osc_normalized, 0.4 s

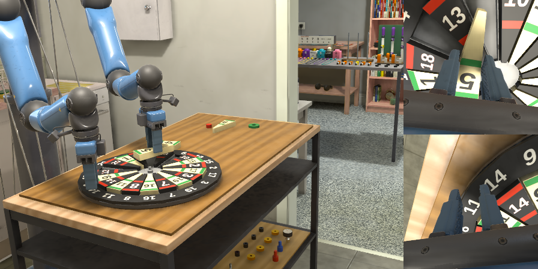R 525 -359 73, 1 0 -100, -59 81 0, 27. L 526 -73 85, 0 0 -100, 88 -48 0, 32. Base. Camera 1438 -1265 569, -50 81 -29, 86 51 -5

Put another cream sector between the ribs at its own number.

[-0.054, -0.149, 0.003, -0.009, 0.005, -0.299, 0.43, -0.170, -0.286, 0.000, 0.008, -0.004, -0.451, 0.44, 0.000, 0.000, 0.000]
